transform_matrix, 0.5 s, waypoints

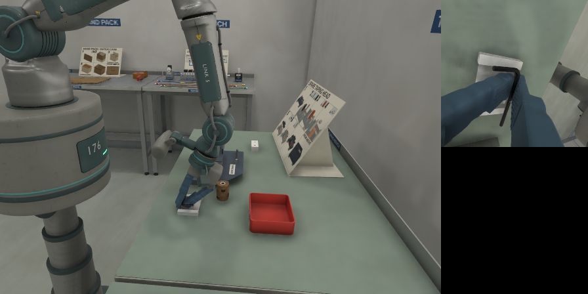R 423 -41 869, -41 -1 -91, -91 -4 41, 4. Base. Camera 615 -716 1324, -12 92 -38, 99 13 1
matrix: 0.041 -0.910 -0.412 0.423 -0.999 -0.040 -0.012 -0.041 -0.006 0.412 -0.911 0.869; gripper: 0.004
base: 0.000 0.000 0.000

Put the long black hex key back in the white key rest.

matrix: 0.041 -0.910 -0.414 0.422 -0.999 -0.039 -0.012 -0.041 -0.005 0.414 -0.910 0.861; gripper: 0.019
